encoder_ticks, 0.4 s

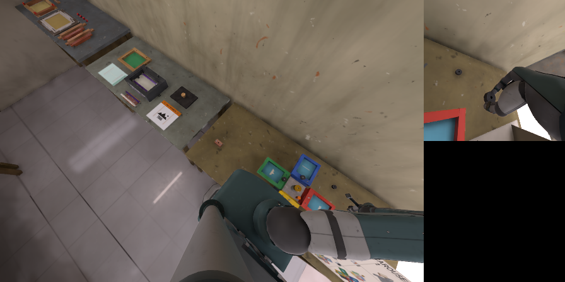R joints 48 61 103 -23 -13, 442 -410 1003, -8 -11 -99, 79 -61 1, 11, tips 15 29 124, 15 65 125, 7 45 63. Torso joints 929. Base. Camera -18 210 1854, 27 24 -93, 66 -75 0
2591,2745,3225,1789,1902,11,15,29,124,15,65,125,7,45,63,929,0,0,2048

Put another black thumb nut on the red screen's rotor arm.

2551,2716,3415,1631,1904,0,16,44,120,17,50,121,7,45,63,929,0,0,2048
